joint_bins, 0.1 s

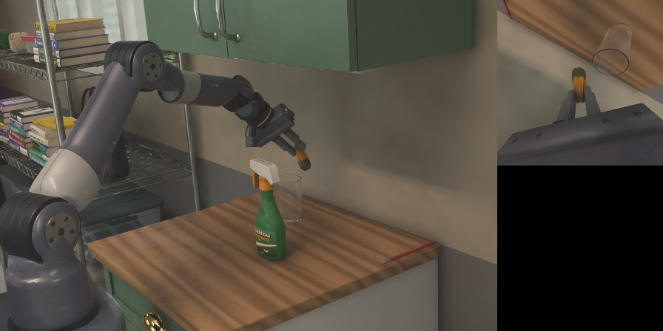R joints -21 55 50 -31 39 -4, 771 193 194, 68 -9 -73, -47 70 -53, 19. Torso joints 583. Camera -237 -1163 649, 51 81 -28, 83 -55 -8

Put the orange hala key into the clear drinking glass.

127 127 129 129 128 142 38 128
